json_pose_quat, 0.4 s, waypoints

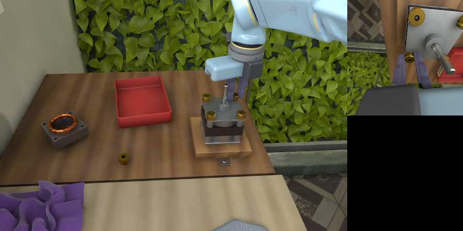R 444 -293 107, 0 1 -100, 96 29 0, 16. Camera 618 214 463, -5 -77 -63, -100 6 1
{"arm": {"position": [0.444, -0.293, 0.107], "rotation": [0.001, -0.595, -0.804, -0.002], "gripper": 0.016}}

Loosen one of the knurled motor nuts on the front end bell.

{"arm": {"position": [0.448, -0.297, 0.106], "rotation": [0.002, -0.251, -0.968, -0.001], "gripper": 0.000}}
